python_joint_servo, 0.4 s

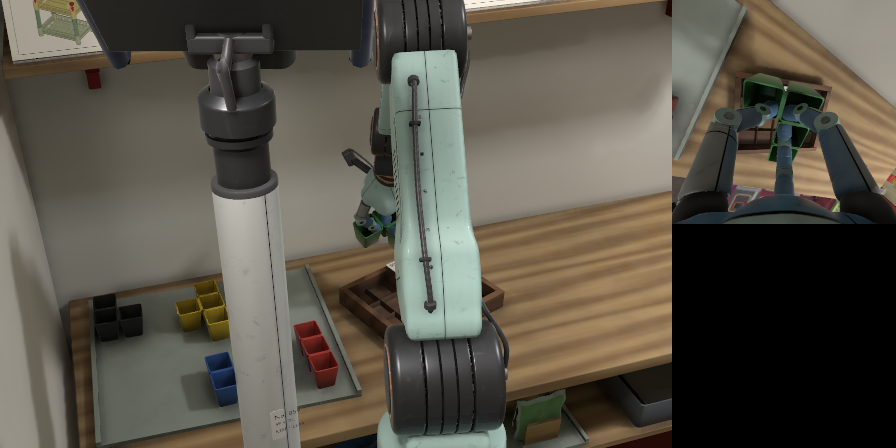R joints 21 28 109 9 16 67, 527 -207 172, 37 -14 -92, -11 -99 10, 10, tips 0 -16 146, 5 3 145, -14 9 146. Torso joints 306. Base. Camera -593 375 996, 77 -33 -55, -40 -92 -1
arm.servo_j([0.373, 0.482, 1.894, 0.152, 0.271, 1.163])
arm.gripper.move(0.010)
arm.move_thumb(0.000, -0.016, 0.146)
arm.move_index(0.005, 0.003, 0.145)
arm.move_middle(-0.014, 0.009, 0.146)
torso.move(0.306)
base.move(0.000, 0.000, 0.000)

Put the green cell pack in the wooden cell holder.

arm.servo_j([0.480, 0.741, 1.466, 0.076, 0.709, 1.098])
arm.gripper.move(0.000)
arm.move_thumb(0.000, 0.000, 0.138)
arm.move_index(-0.010, -0.008, 0.135)
arm.move_middle(0.003, -0.004, 0.134)
